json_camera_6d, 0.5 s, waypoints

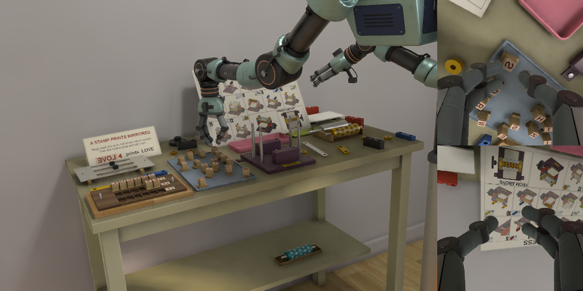R 358 -233 1577, -52 41 75, -73 24 -64, 29, tips 0 -24 146, 12 22 147, -12 22 147. L -18 -21 1477, 7 96 29, 86 9 -50, 18, tips 0 19 146, 12 -17 147, -12 -17 146. Base. Camera 479, -7 -95 -30
{"right": {"position": [0.358, -0.233, 1.577], "rotation": [0.446, 0.878, -0.171, -0.725, 0.242, -0.645], "gripper": 0.029, "thumb": [0.000, -0.024, 0.146], "index": [0.012, 0.022, 0.147], "middle": [-0.012, 0.022, 0.147]}, "left": {"position": [-0.018, -0.021, 1.477], "rotation": [0.509, -0.280, 0.814, 0.858, 0.093, -0.505], "gripper": 0.018, "thumb": [0.000, 0.019, 0.146], "index": [0.012, -0.017, 0.147], "middle": [-0.012, -0.017, 0.146]}, "base": [0.000, 0.000, 0.000]}

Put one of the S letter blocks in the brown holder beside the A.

{"right": {"position": [0.358, -0.233, 1.577], "rotation": [0.447, 0.878, -0.171, -0.725, 0.244, -0.644], "gripper": 0.029, "thumb": [0.000, -0.024, 0.146], "index": [0.012, 0.022, 0.147], "middle": [-0.012, 0.022, 0.147]}, "left": {"position": [-0.017, 0.002, 1.485], "rotation": [0.507, -0.292, 0.811, 0.859, 0.098, -0.503], "gripper": 0.018, "thumb": [0.000, 0.018, 0.146], "index": [0.012, -0.017, 0.147], "middle": [-0.012, -0.016, 0.146]}, "base": [0.000, 0.000, 0.000]}
